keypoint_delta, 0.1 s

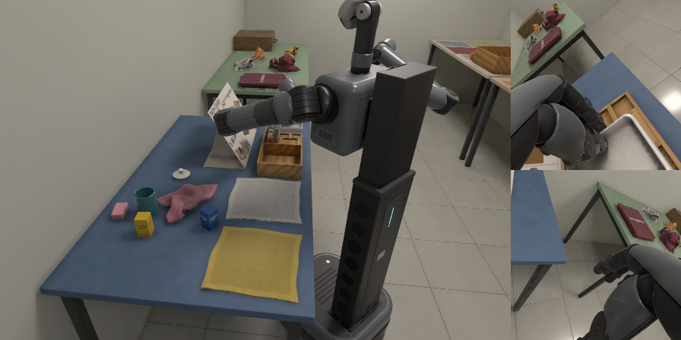R 511 524 1667, 0 100 0, -63 0 78, 96, tips 17 -13 122, 29 106 123, 6 107 125, -18 107 121. L 167 640 1487, 1 100 3, -13 3 -99, 0, tips 17 -39 123, 24 -53 125, 6 -53 124, -14 -43 56. Base. Camera 789, 0 52 85, 100 1 0

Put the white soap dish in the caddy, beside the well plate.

R500500500 L501525502t504474488i499515493m500511494r500500500 B500500500
